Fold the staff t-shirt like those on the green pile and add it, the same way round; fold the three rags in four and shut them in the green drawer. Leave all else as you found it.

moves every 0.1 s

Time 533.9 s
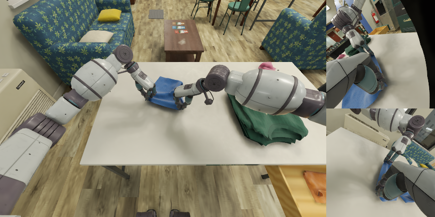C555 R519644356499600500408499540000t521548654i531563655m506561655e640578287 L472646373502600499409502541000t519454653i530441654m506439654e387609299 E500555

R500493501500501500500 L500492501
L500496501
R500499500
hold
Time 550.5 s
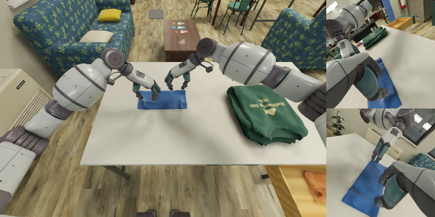C555 R514637386498600500400498500046t521525653i530591655m506591654e620578307 L475637364502600500400502500046t521475653i530409655m506409655e375611287 E500555

R477505512 L523505498
R476506510 L524506499
R476507508 L525508499
R476509504 L525509499
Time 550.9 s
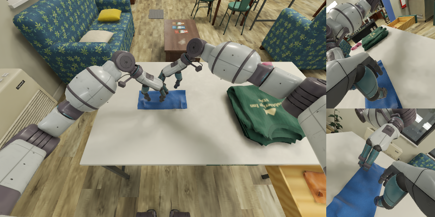C555 R504640390498600500400498500046t521525653i530591655m506591654e611580313 L485640363502600500400502500046t521475653i530409655m506409655e382614290 E500555

R477511502 L524510500
R478514500e484505507 L522513500500500500500
R481516500e486505506 L519516500
R489518501 L512518500
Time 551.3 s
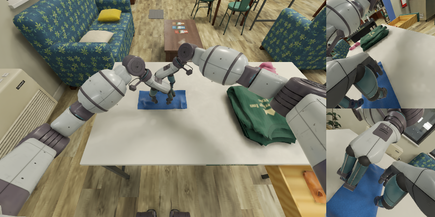C555 R495646390498600500400498500046t521525653i530591655m506591654e604583316 L494646363502600500400502500046t521475653i530409655m506409655e389617292 E500555

R496520499500499500500 L504520500
R500514500 L501515500
R500509500 L500510500
L500505500
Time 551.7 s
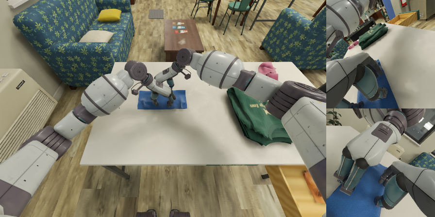C555 R495652390498600500400498499046t521525653i530591655m506591654e602586316 L494652363502600500400502500046t521475653i530409655m506409655e390619291 E500555

R500502500
hold
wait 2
R500502499 L500502500
R500503500 L500503500
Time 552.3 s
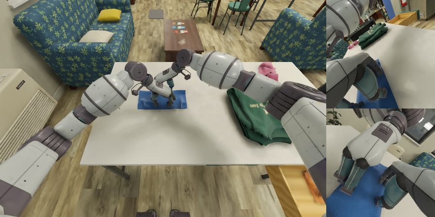C555 R495653390498600500400498499046t521525653i530591655m506591654e602587315 L494653363502600500400502500046t521475653i530409655m506409655e390620291 E500555

R500504500 L500504499
R500504500 L500504500
L500504500
R500504500 L500504501
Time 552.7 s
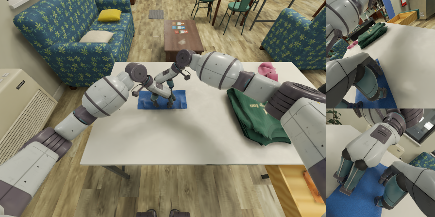C555 R495653390498600500400498499046t521525653i530591655m506591654e602587316 L494654363502600500400502500046t521475653i530409655m506409655e390620290 E500555

L500504501
L500505500
Rt501500500
R500505501t501503500i500498500m500498500 Lt500499501i500503500m500502500
Rt501506500i500495500m500495500 L500504501t500495501i500506500m500505500
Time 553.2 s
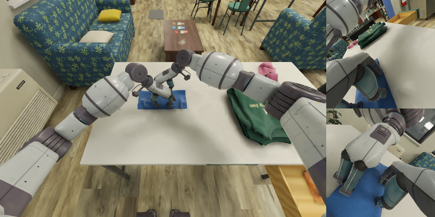C555 R494653390499600500400499499046t521525653i530591655m506591654e601587316 L495654364502600500400502500046t521475653i530409655m506409655e390620291 E500555

R500504500t500505500
Rt500505500i500495500m500495500 Lt500494500i500506500m500505500
Rt500504500i500495500m500495500 Lt500494500i500506500m500505500
Rt501504500i500495500m500495500 L500504501t500494500i500506500m500505500
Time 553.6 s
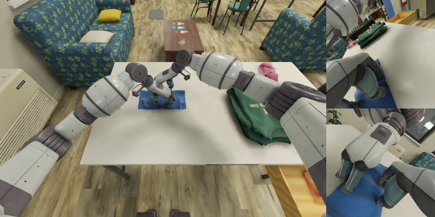C555 R494653390499600500400499499036t521528653i530585655m506585654e601587316 L494654364501600500400501500035t521471654i530416655m506415655e390620291 E500555

Rt501505500i500495500m500495500 Lt501494500i500506500m500505500
Rt501505500i500495500m500495500 Lt501494500i500506500m500505500
Rt500505500i500495500m500495500 Lt501494500i500506500m500505500
Rt500505500i500495500m500495500 Lt501493500i500507500m500505500
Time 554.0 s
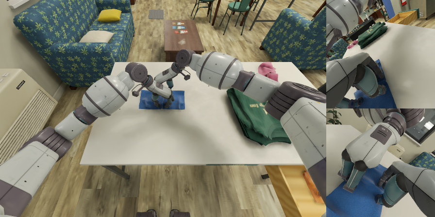C555 R494653390499600500400499499027t521531653i530579655m506579654e601587316 L494654364501600500400501500023t521466654i530423655m506422655e390620291 E500555

Rt500506500i500494500m500495500 L500504500t500493500i500507500m500505500
Rt500506500i500494500m500495500 Lt500493499i500507499m500505500
Rt501506500i500494500m500495500 Lt500493499i500507499m500505500
Rt501506500i500494500m500495500 Lt501493499i500507499m500505499
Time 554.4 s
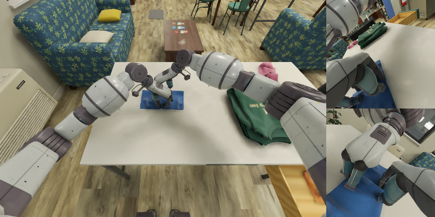C555 R494653390499600500400499499015t521537654i530572655m506573654e601587316 L494654364502600500400502500010t520459653i530431655m506428655e390620291 E500555

Rt501507500i500494500m500495500 Lm500505500
Rt500502500i500493500m500495500 L500504501t501495500i500506500m500505500
Ri500492499m500494500 Lt501500500i500506499m500505500
Ri500491498m500494499 Li500506499m500506500
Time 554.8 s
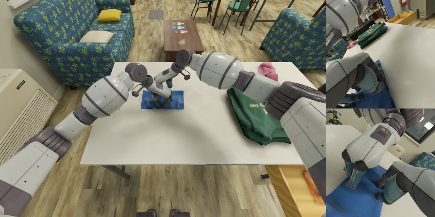C555 R494653390499600500400499499010t521537654i530568656m506568655e601587316 L494654364502600500400502500003t521457654i530435656m506432655e390620291 E500555

Ri500495498m500494499 Lm500506499
R501504501t501508499i499493498m500498499 L500505500t501496499m500504499
Rt501514497i499490497m500496498 Lt501490498i500506498m500502498
R501505501t502521495i499485495m501494497 Lt502483495i499510496m500504497
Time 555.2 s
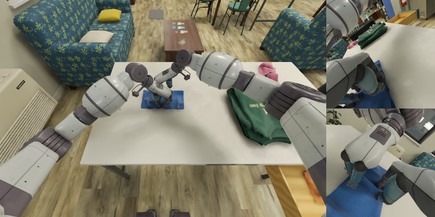C555 R494653390498600500400498499009t521537654i530567656m505566655e601587316 L495654364502600500400502500002t521459654i530438655m506435655e390620291 E500555

Rt502523493i499483493m501492496 Lt503479494i499513495m501505497
Ri499484494
L500504500
R501504501 Lm500506497
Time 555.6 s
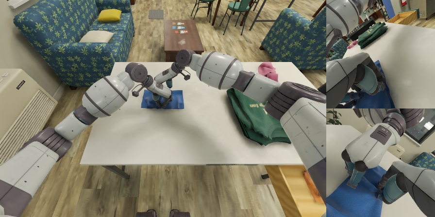C555 R494653390498600500400498499000t523541653i530562655m506561653e601587316 L495654364502600500400502500001t521458654i531439655m506434655e390620291 E500555

Rm500497499
L500505500
hold
Rt500519494
L500504500
R501505501
hold
L500505500
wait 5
R501504501
L500504500
hold
hold
R501500501 L500500500
R500495501 L500495500
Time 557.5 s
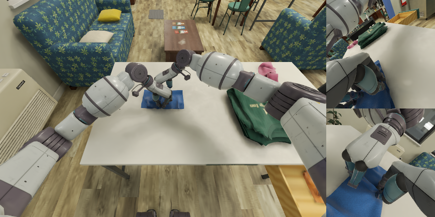C555 R494653390498600500400498499000t523541654i530562655m506561653e602587316 L495654364502600500400502500001t521458654i531438655m506435655e390620291 E500555

R500489501 L500488500
R500483501 L500483500
R500481500 L499481499
R500482500 L499482499
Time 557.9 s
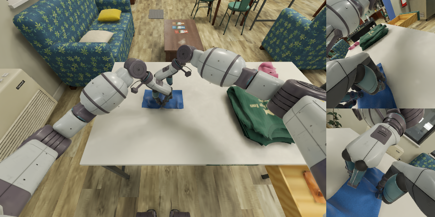C555 R494646390498600500400498499000t523541654i530562655m506561653e603585316 L494647363502600500400502500001t521458654i531438655m506435655e389618292 E500555

R501484501 L500483500
R501486501 L500486500
R500490501 L500490500
R500494500 L500493500
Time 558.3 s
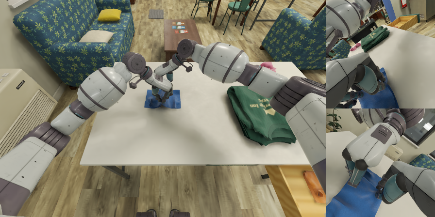C555 R494640390498600500400498499000t523542654i530562655m506561653e604582316 L494641363502600500400502500001t521458654i531438655m506435655e389616294 E500555

R500497500 L500496500
hold
hold
hold
R500493500e502493502 L500492499
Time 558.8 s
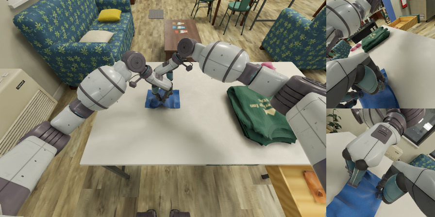C555 R494639390498600500400498499000t523542654i530562655m506561653e604582316 L494640363502600500400502500001t521458654i531438655m506435655e389616294 E500555

R500484500 L500483499
R500474500 L499473499
R500469499 L499469497
R499466498500501500500 L499465497
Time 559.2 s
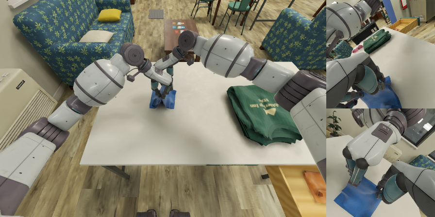C555 R494629389498600500400498499000t523542654i530562655m506561653e605577318 L494629363502600500400502500001t521458654i531438655m506435655e389612297 E500555

R498467495e505484503 L498466494
R495471487e507485501 L495471486
R493475479e508489499 L492476478
R491480473e509493497 L491482472
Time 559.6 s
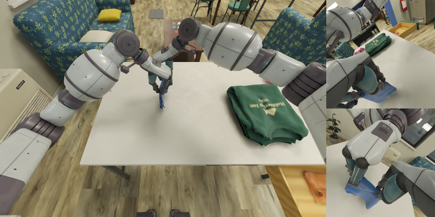C555 R493617384498600500400498500000t523542654i530562655m506561653e608571318 L492617358502600500400502500001t521458654i531438655m506435655e385608298 E500555

R490484470e509495496 L490486469
R489490468e508497496 L489491467
R489495467e508499495 L489496466
R488498467e506501496 L489499466
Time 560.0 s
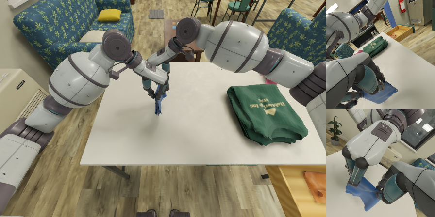C555 R488612370498600501400498500000t523542654i530562655m506561653e612570316 L488612344502600501400502500001t521458654i531438655m506435655e378608292 E500555

R488499467e505501496 L488499467
R488499466e504502497 L488499466
R488499467e504501497 L488499467
R489500470499500501500e502502498 L489500469
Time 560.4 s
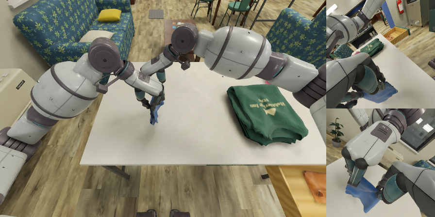C555 R483612356498600501400498500000t523542654i530562655m506561653e614570315 L483612330502600501400502500001t521458654i531438655m506435655e370609284 E500555

R490499475 L491499474
R493501481 L493501480
R495501487 L495501487
R498501493 L498501493
